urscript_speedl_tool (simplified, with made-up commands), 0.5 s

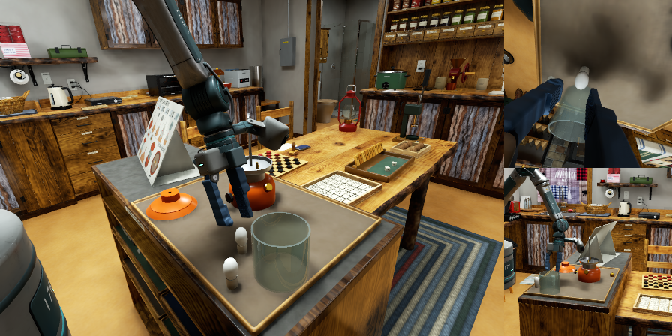R -31 292 473, 26 93 -27, 71 0 70, 40. Camera 388, -2 37 93, 100 5 0

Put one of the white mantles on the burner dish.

speedl(in_tool([0.016, 0.002, 0.038, 0.00, 0.00, 0.00]), a=5)
rq_move(141)
